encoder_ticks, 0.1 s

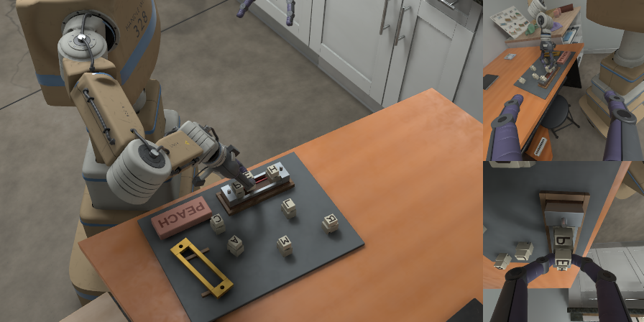R joints 83 65 -123 129 -23 -37 8, 349 -266 835, 46 27 -85, -51 86 1, 19, tips 0 -19 145, 0 17 146. L joints 84 36 -78 81 -68 44 108, 386 99 1029, -30 -79 -54, -85 48 -23, 126, tips 0 75 146, 0 -74 147. Torso joints 511. Base. Camera 398 -1278 2137, -4 63 -78, 100 4 -2
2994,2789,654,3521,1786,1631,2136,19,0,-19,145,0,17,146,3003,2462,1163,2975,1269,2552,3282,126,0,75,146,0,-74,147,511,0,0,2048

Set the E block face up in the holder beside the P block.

2988,2789,653,3518,1795,1630,2128,4,0,-7,141,0,-2,139,3003,2462,1163,2975,1269,2552,3282,126,0,75,146,0,-74,147,511,0,0,2048
